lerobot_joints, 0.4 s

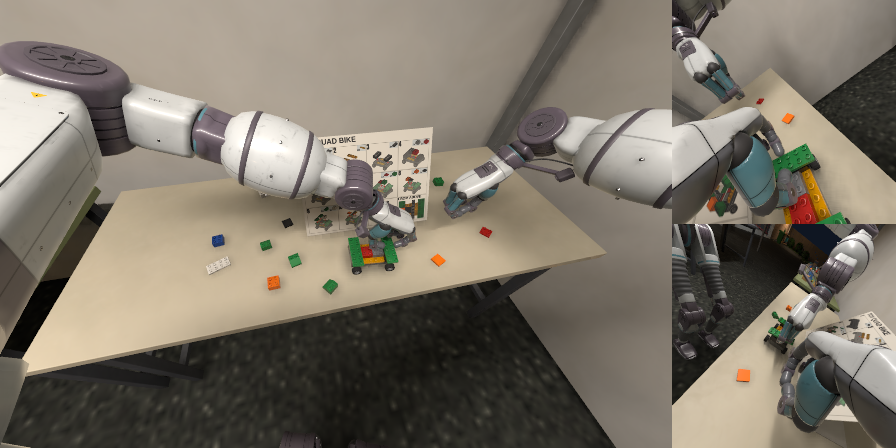R joints 117 59 -100 92 126 -70 -83, 682 -290 127, 1 0 -100, -27 96 0, 0, tips 23 51 131, 31 64 134, 9 55 83. L joints 122 28 -116 112 73 -31 15, 596 -104 61, 0 2 -100, -24 97 2, 14, tips 25 -34 134, 27 -79 136, 9 -56 78. Torso joints 418. Base. Head 6 51. Camera 219 8 605, 63 7 -77, 11 -99 0
{"right_j1.pos": 116.7, "right_j2.pos": 59.0, "right_j3.pos": -100.3, "right_j4.pos": 92.2, "right_j5.pos": 125.9, "right_j6.pos": -69.5, "right_j7.pos": -83.1, "right_grip.pos": 0, "right_thumb_x.pos": 23.1, "right_thumb_y.pos": 51.0, "right_thumb_z.pos": 131.0, "right_index_x.pos": 30.7, "right_index_y.pos": 64.4, "right_index_z.pos": 134.0, "right_middle_x.pos": 8.8, "right_middle_y.pos": 54.9, "right_middle_z.pos": 83.0, "left_j1.pos": 121.8, "left_j2.pos": 27.9, "left_j3.pos": -115.8, "left_j4.pos": 111.5, "left_j5.pos": 73.3, "left_j6.pos": -31.1, "left_j7.pos": 15.1, "left_grip.pos": 11, "left_thumb_x.pos": 25.3, "left_thumb_y.pos": -33.9, "left_thumb_z.pos": 134.0, "left_index_x.pos": 26.8, "left_index_y.pos": -79.3, "left_index_z.pos": 135.6, "left_middle_x.pos": 8.9, "left_middle_y.pos": -56.3, "left_middle_z.pos": 78.3, "t1.pos": 418.1, "forward.pos": 0.0, "left.pos": 0.0, "turn_left.pos": 0.0, "pan.pos": 6.3, "tilt.pos": 50.7}

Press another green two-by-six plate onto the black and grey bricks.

{"right_j1.pos": 116.8, "right_j2.pos": 59.0, "right_j3.pos": -100.3, "right_j4.pos": 92.3, "right_j5.pos": 125.9, "right_j6.pos": -69.5, "right_j7.pos": -83.0, "right_grip.pos": 0, "right_thumb_x.pos": 23.2, "right_thumb_y.pos": 48.5, "right_thumb_z.pos": 132.0, "right_index_x.pos": 29.3, "right_index_y.pos": 67.3, "right_index_z.pos": 135.1, "right_middle_x.pos": 8.8, "right_middle_y.pos": 55.1, "right_middle_z.pos": 77.8, "left_j1.pos": 121.4, "left_j2.pos": 27.6, "left_j3.pos": -115.9, "left_j4.pos": 107.7, "left_j5.pos": 89.0, "left_j6.pos": -29.9, "left_j7.pos": 3.4, "left_grip.pos": 0, "left_thumb_x.pos": 26.8, "left_thumb_y.pos": -48.9, "left_thumb_z.pos": 127.1, "left_index_x.pos": 28.9, "left_index_y.pos": -65.5, "left_index_z.pos": 128.7, "left_middle_x.pos": 9.0, "left_middle_y.pos": -56.4, "left_middle_z.pos": 78.2, "t1.pos": 417.9, "forward.pos": 0.0, "left.pos": 0.0, "turn_left.pos": 0.0, "pan.pos": 6.2, "tilt.pos": 50.7}
